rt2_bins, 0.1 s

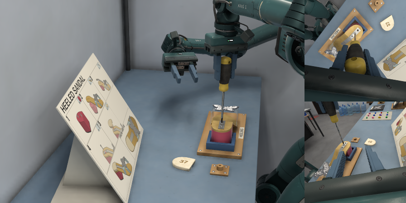R 431 151 170, -44 85 -27, 88 47 5, 46. L 300 269 234, 1 0 -100, 83 55 1, 33. Base. Camera 160 1526 683, 25 -89 -39, -96 -26 -2

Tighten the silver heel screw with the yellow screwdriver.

0 128 128 128 128 128 128 149 128 127 127 129 128 174 255 128 128 128
